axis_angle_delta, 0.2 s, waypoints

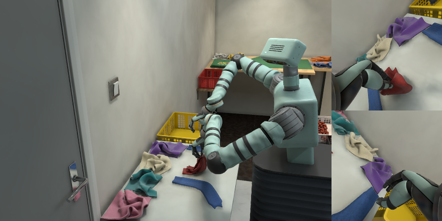R 508 -183 232, 0 0 -100, 100 9 0, 27, tips 13 20 104, 18 59 105, 3 59 105. L 445 26 194, -20 -4 -98, -97 -17 20, 0, tips 10 -34 105, 14 -46 106, 3 -46 105. Base. Camera 160 1434 997, 29 -89 -36, -95 -30 -3

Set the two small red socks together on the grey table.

right position: 0.0 0.0 0.0; gripper: 2.7; thumb: 0.0 0.1 0.1; index: 0.0 0.0 0.0; middle: 0.0 0.1 0.0
left position: -0.5 0.0 -0.8; rotation: -0.13 0.99 -0.01 0.5; thumb: 0.5 -2.5 -1.1; index: 0.3 1.6 -0.7; middle: 0.1 0.6 -0.3
base: 0.0 0.0 0.0
